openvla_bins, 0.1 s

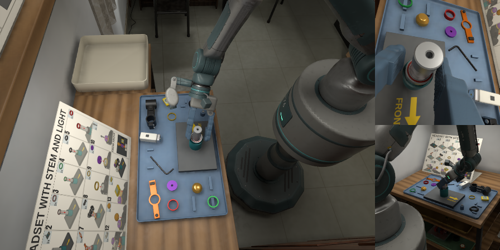R 11 36 779, -20 94 26, -98 -19 -6, 46. Camera 801, 3 -48 -88

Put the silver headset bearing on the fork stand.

130 128 127 119 125 127 97
